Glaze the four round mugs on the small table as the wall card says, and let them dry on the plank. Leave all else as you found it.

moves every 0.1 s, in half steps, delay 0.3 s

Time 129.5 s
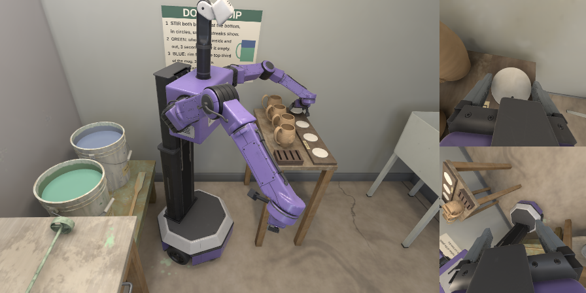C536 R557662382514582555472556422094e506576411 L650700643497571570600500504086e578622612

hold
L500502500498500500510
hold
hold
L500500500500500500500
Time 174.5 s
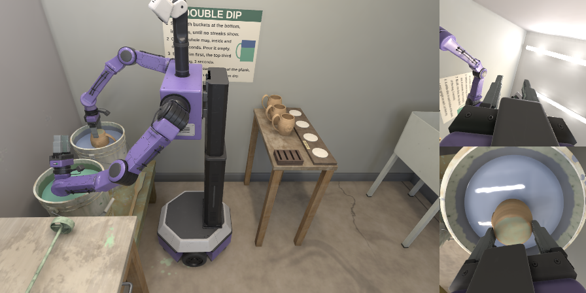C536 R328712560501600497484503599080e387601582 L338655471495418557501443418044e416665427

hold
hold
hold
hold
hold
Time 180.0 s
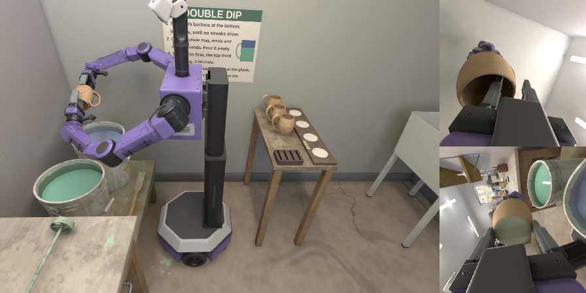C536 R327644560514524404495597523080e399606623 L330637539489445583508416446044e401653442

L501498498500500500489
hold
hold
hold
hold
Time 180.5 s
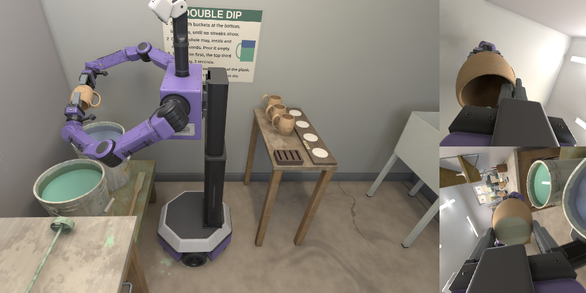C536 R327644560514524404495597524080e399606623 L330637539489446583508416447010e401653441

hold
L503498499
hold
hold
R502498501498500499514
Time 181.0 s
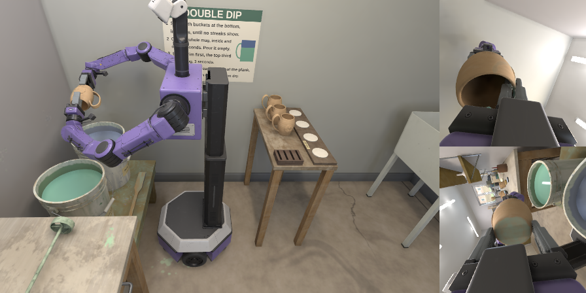C536 R327644560514524404495597524080e399606623 L330637539489446584508416447010e401653441

hold
hold
hold
hold
hold
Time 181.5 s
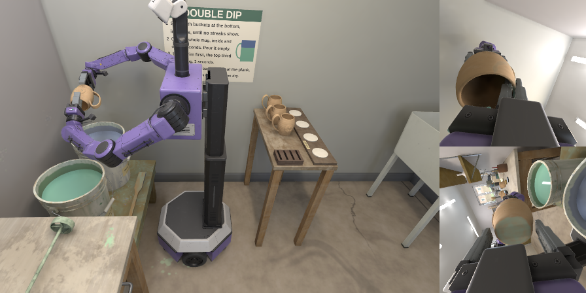C536 R327644560514524404495597524094e399606623 L330638539489446584508416447010e401653441

R498492525502502501500
R495486552 L502496496499500502500
R492482570 L495498476487500501500
R495482569502502501500 L489500454472500499500
R495486554 L482502434461500499500
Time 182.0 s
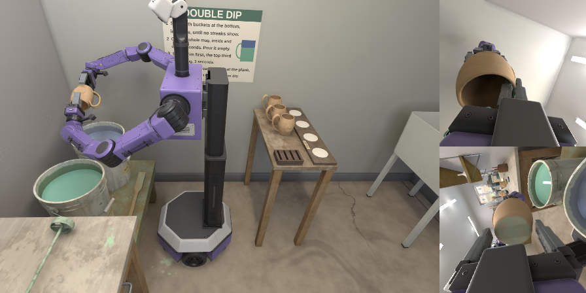C536 R327643561514524404495597523094e399606623 L330637539489446584508416447010e401653441

R497490533 L480502422457502499500
R499494517 L481502421456502501500
L480504422454502500500
L480502422454500500500
L479502422455500499500
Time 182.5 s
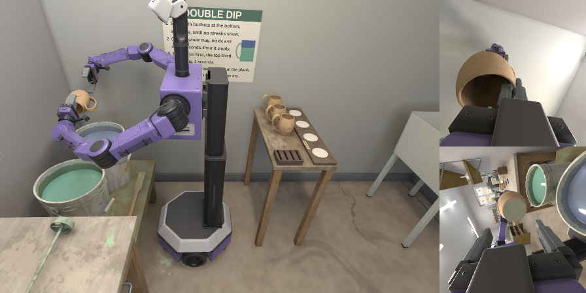C536 R325640574513525404495597524094e400607625 L328638529490464593507407465010e401644430

L480502418455500499500
L478504417455502499500
L480504418454502500500e504444484
L480504418454502500500e505448487
L485504416454500500500e510448487
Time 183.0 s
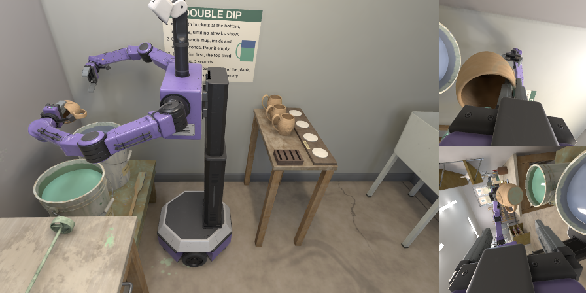C536 R325640575513525404495597524094e400607625 L323640511491502600506400502010e402624418

L492502414455498499500
L508498412456498497500
L524492412457496495500
L538488410456496492500
L549484408456494492500
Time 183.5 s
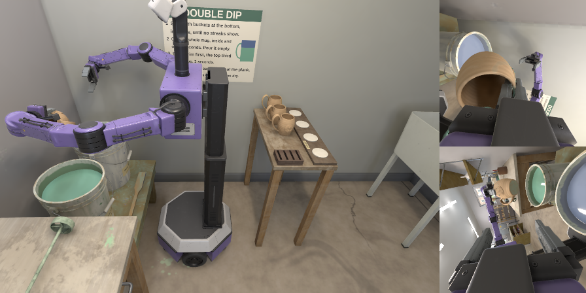C536 R325640575513525404495597524094e400607625 L320641495492533594506406533010e404615416

L556482407454494491500
L559482405456494492500
L559482405454494490500
L559482405454494490500e550462473
L557482405454494490500
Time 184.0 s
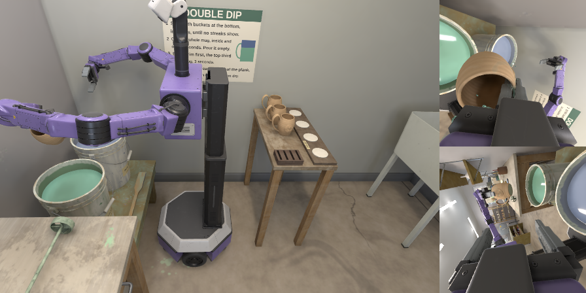C536 R325640575513525404495597524094e400607625 L327639475491562578499422562010e413601408

L557480405454494491500
L556480408456494492500
L553480416460496492500
L543484433468496493500
L530488454478498495500
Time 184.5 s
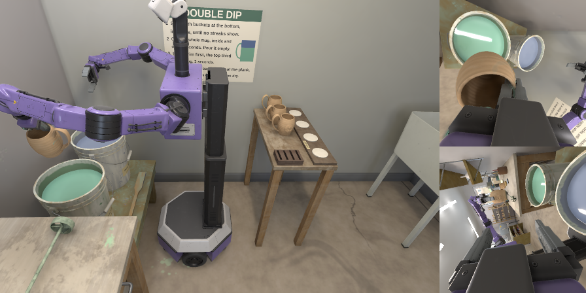C536 R325640575513525404495597524094e400607625 L339636454492585553490447584010e424593402

L517494475486500496500
hold
hold
hold
hold
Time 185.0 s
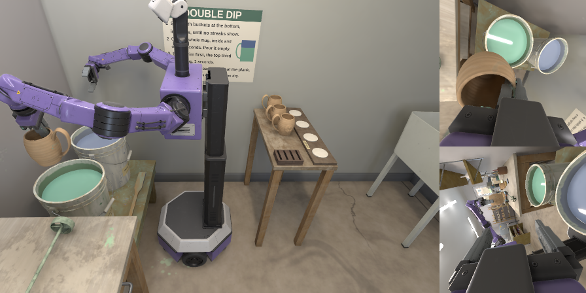C536 R325640575513525404495597525094e400607625 L347633441495594533486467593010e431588400

hold
L501498503
hold
hold
hold
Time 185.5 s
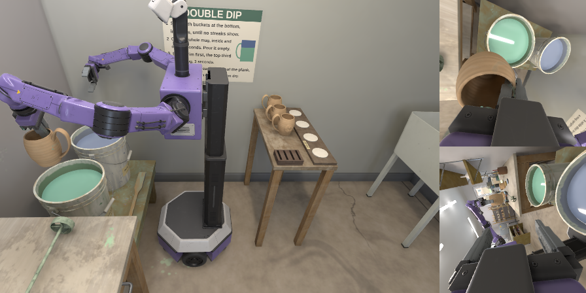C536 R325640575513525404495597525094e400607625 L348633441495595532486468594010e431588400

hold
B500500501
B500500504
B500500508
B500500514
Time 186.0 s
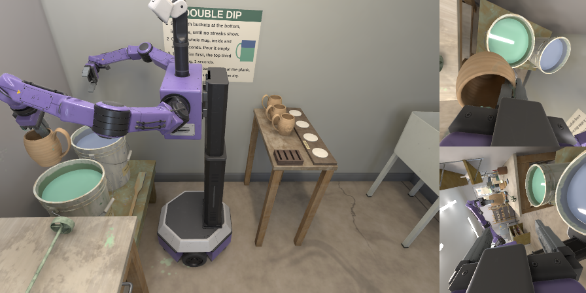C536 R325640575513525404495597525094e400607625 L347633441495595532486468594010e431588400

B500500519
B500500523
R501500498 B500500527
L503498499 B500500532
B500500536
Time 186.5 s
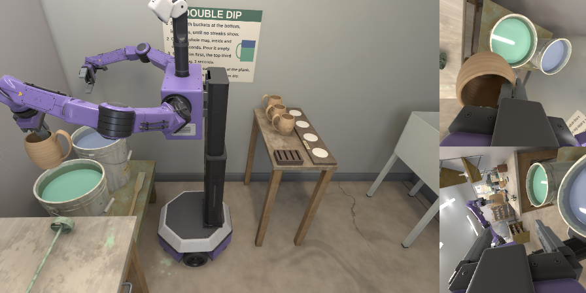C536 R323640569516525404494597524094e396607622 L350633436494595532483468593010e435588398

R501498498 B500500540
B500500544
B500500548
B500500552
L501496498 B500500556
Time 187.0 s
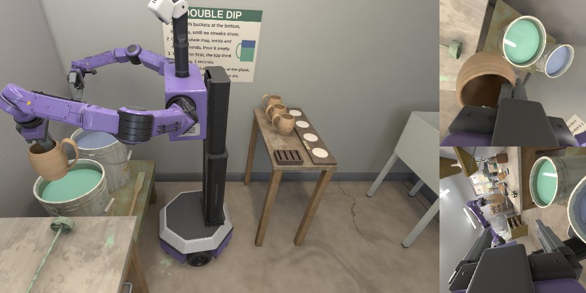C536 R318640547529525408491597523094e382607608 L363633419490595531470468590010e455588393

B500500560
R501500498 B500500563
L503498500499498499500 B500500566
B500500569
B500500571
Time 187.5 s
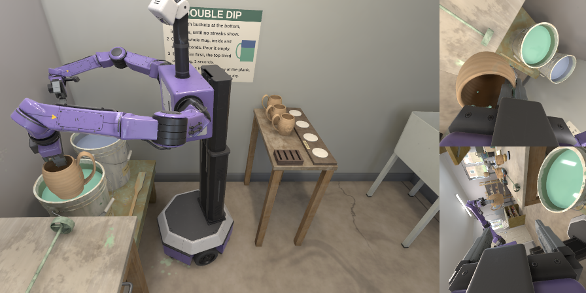C536 R316640518545525414487597521094e369607591 L383633400484595528454468583010e476588391

L503496500 B500500574
B500500577
B500500580
B500500581
B500500583
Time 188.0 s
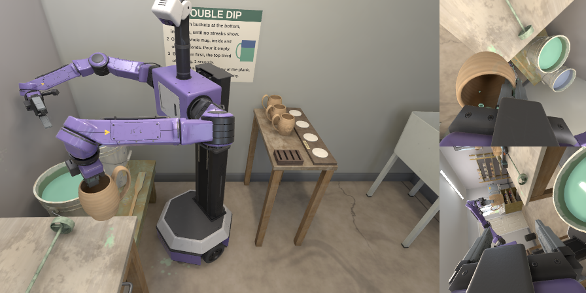C536 R322640476566525429482597517094e354607561 L417633380478595523434468568010e509588395

B500500585
R500498500 B500500587
L502498501 B500500587
B500500588
B500500589
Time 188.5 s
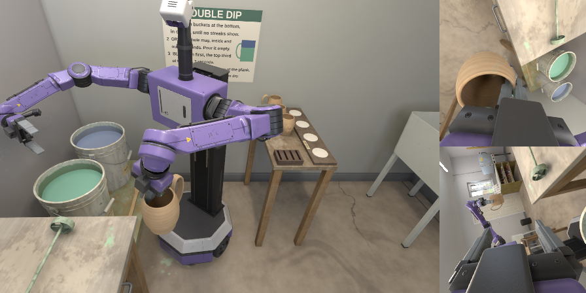C536 R342640432584525452478597511094e347607522 L462633368472595515417468545010e545588410

B500500590
B500500590
B500500589
B500500589
B500500589
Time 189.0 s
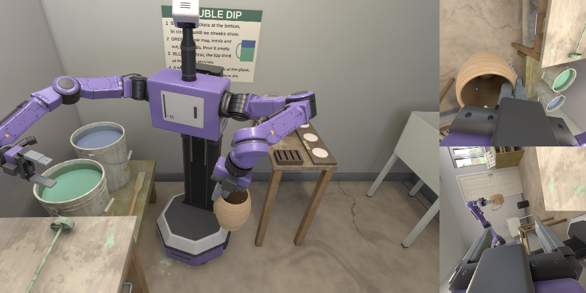C536 R378640392595525482475597503094e354607479 L512633371468595506407468516010e577588437

B500500588
B500500587
B500500585
B500500584
B500500582
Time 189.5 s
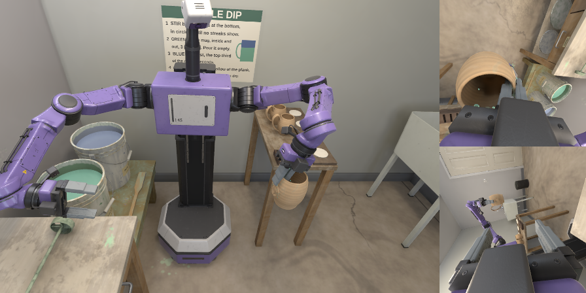C536 R424640367596525513476597495094e374607442 L558633390468595495407468484010e598588474

B500500580
L499496502 B500500578
B500501575
B500501573
B500501570
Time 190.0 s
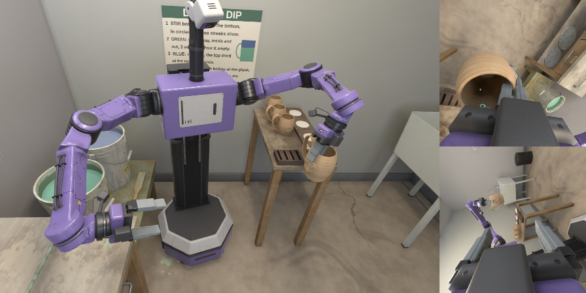C536 R473640358587525542478597488094e403607414 L594633421471595486416468457010e607588513

B500501567
R497500502 B500501563
B500501560
R496500500 L497496499 B499501556
B499501553
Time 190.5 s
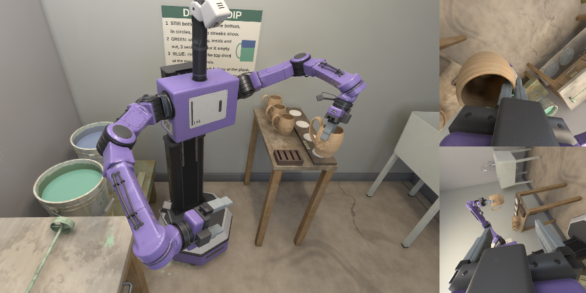C536 R516640363573525563482597482094e433607398 L616633455476595479430468436010e604588547

B500501549
B500501546
B500501541
B500501536
R497498499 B500501532
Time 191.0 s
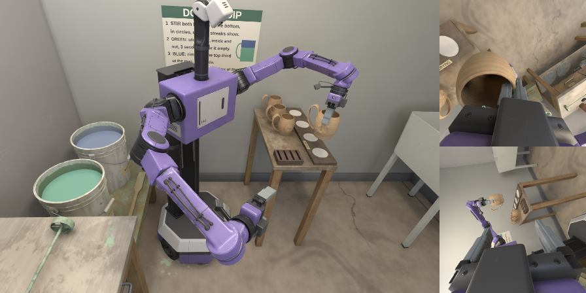C536 R547640374559525577486597479094e459607391 L626633485481595474445468423010e596588572

L498498499 B499501528
B499501524
B500501519
B500501515
R496500499 L500498498500502500500 B500501510
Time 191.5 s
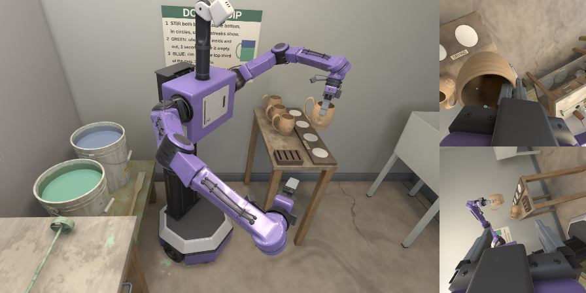C536 R566640384548525584489597477094e476607390 L629633504485595472455468417010e588588587

B500501505
L498496498
R498500498
hold
hold
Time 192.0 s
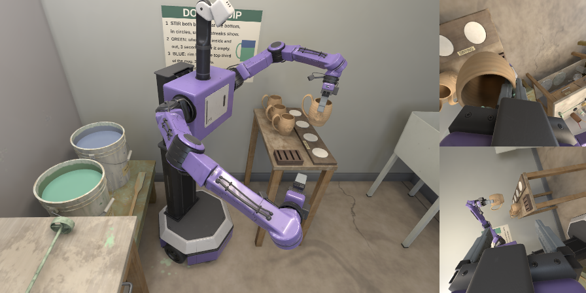C536 R572640389544525586490597477094e482607390 L630633512486595471459467415010e584588592

hold
L534526505502498500500 B500500500
L567558509502496500500
L588586512502494500500
L588598512502492500500
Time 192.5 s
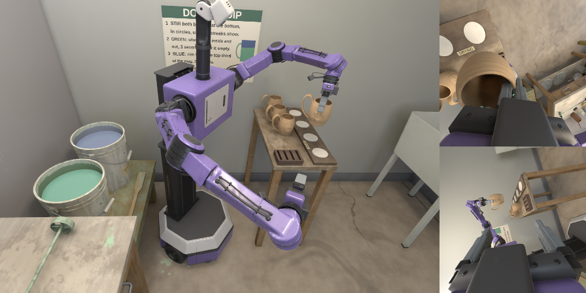C536 R572640389544525586490597477094e482607390 L630633511486595471459467415010e584588592

L572608512
L553614509e527548472
L537622509
L528624506
L519616504
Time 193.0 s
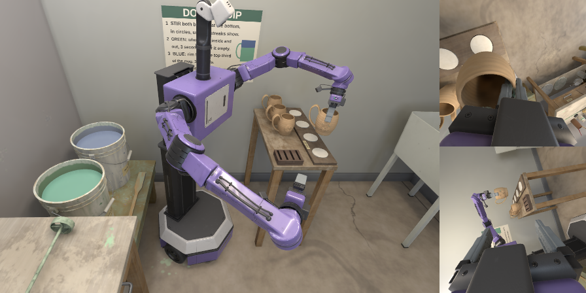C536 R572640389544525586490597477094e482607390 L645650513486595471462467413010e590594585

L513600503
L505574503
L500552502
L500532500
L500522500500498500510
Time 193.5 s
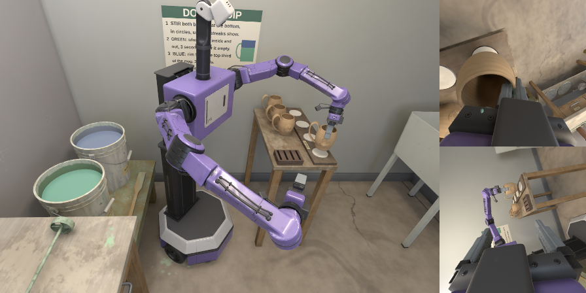C536 R572640389544525586490597477094e482607390 L651675514486595471462468413010e594604581

L500512500500500500504
hold
L498502502502500500500
hold
hold
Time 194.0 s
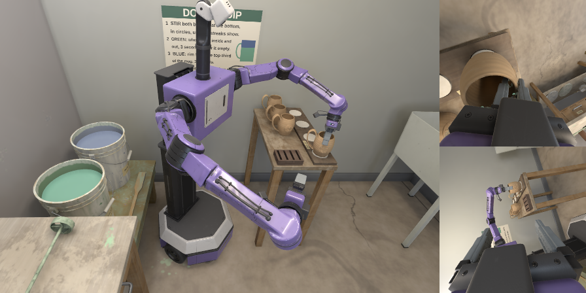C536 R572640389544525586490597477094e482607390 L651683514487595470463468413014e595607579

hold
hold
L500490502
L501478506
L505454513e493488516
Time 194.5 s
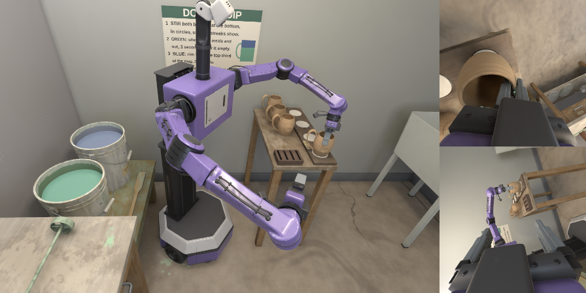C536 R572640389544525586490597477094e482607390 L651683514487595471463468413014e595607579

L508430519500500500530e492482518
L509404523500502500500e488474521
L506394527
L490406541500496498500
L474432561500490500500
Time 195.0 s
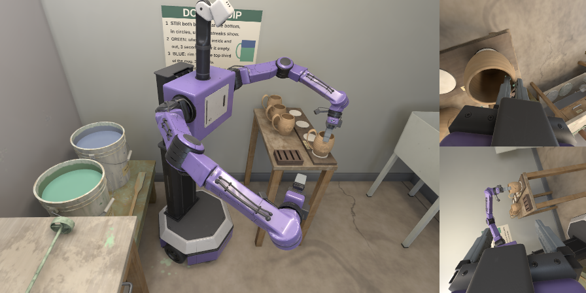C536 R572640389544525586490597477094e482607390 L652677516487595471463468413026e594605581

L454468583500480500500
L439496600500474500500
L429514609500468500500
L425520610500468502500
L424520608500468502500
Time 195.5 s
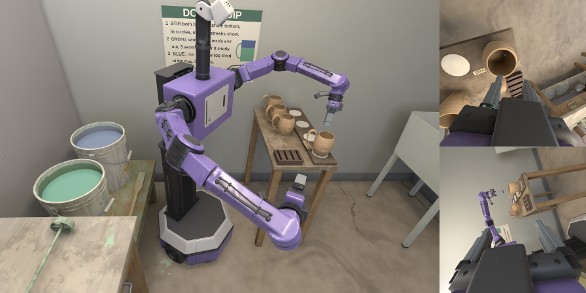C536 R572640388544525586490597477094e482607390 L649660526489595470466468411044e588599593

L424522608500468502500
L425522610500466502500e398642578
L425522610500466502500
L429520611500468502500
L433518602502470502500
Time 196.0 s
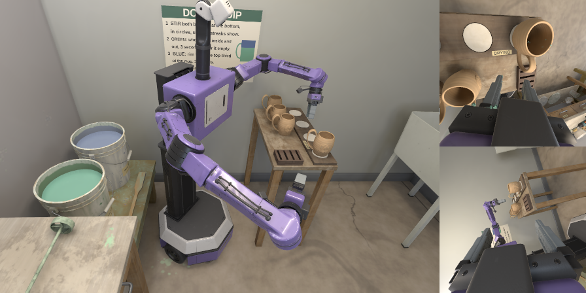C536 R572640389544525586490597477094e482607390 L633663552498595468490468406044e566622623

L447514580502476502500
L465510556502484502500
L480506533502490502500
hold
hold
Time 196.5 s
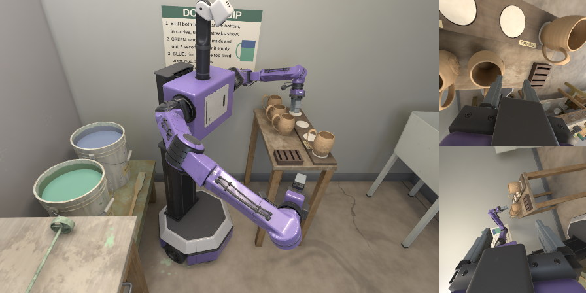C536 R572640389544525586490597477094e482607390 L620666571504595468509468406044e548640629

L498502502
hold
hold
hold
hold
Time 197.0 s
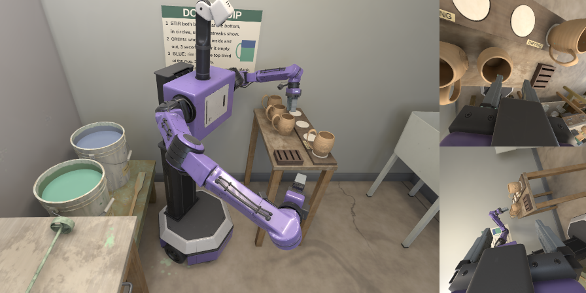C536 R572640389544525586490597477094e482607390 L617667575505595469514469406044e544642629

hold
hold
L502542491
L505580483498502500500e494528491
L505598476e494534489
